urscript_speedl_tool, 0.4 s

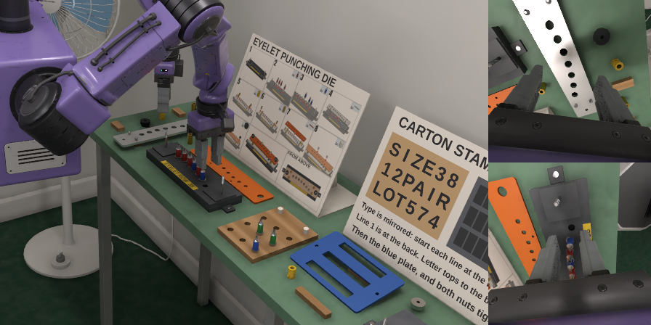R -19 810 1449, 1 100 0, -81 1 -58, 30. L -148 806 1739, -1 100 0, -4 0 100, 72. Base. Camera 902, 4 49 87, 100 -8 0

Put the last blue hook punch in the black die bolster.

speedl(in_tool([0.226, 0.040, -0.010, 0.00, 0.00, 0.00]), a=5) # right
rq_move(169) # right
speedl(in_tool([-0.012, -0.015, 0.047, 0.02, -0.01, -0.67]), a=5) # left
rq_move(61) # left
set_base([0.000, 0.000, 0.000])
